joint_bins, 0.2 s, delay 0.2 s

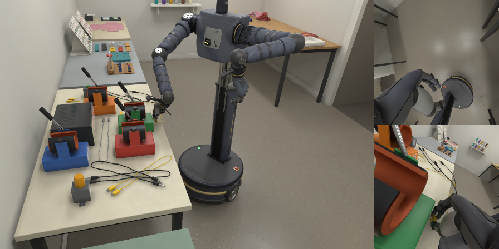R joints 64 -1 -107 52 -110 100 9, 505 -95 843, 18 -12 -98, -56 -83 0, 11, tips 13 35 124, 23 62 126, 5 60 125, -10 43 56, -22 42 51. L joints 114 69 -118 96 -74 97 -67, 441 371 1131, -23 -63 -74, 14 -77 62, 30, tips 15 -24 124, 23 -69 125, 6 -69 125, -10 -40 66, -21 -39 60. Torso joints 830. Base. Camera 1502 1019 1711, -65 -56 -52, -67 74 4

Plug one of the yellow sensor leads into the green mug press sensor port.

127 128 128 133 128 129 133 0 128 128 128 128 128 128 128 128 128 128 128 128 128 128 128 128 128 128 128 128 128 128 78 128 128 128 128 128 128 128 128 128 128 128 128 128 128 128 128 128 128 128
